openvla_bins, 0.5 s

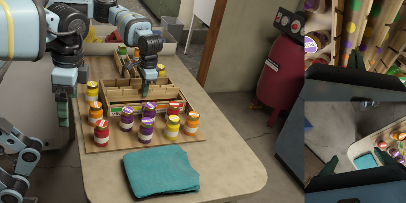R -203 12 709, -13 82 55, -4 -56 83, 110. L -32 -36 1166, -12 82 56, -30 -57 77, 3. Base. Camera 1470, 13 -82 -55

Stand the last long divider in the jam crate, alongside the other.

128 128 128 128 128 128 255 126 142 138 128 128 128 1 128 128 128
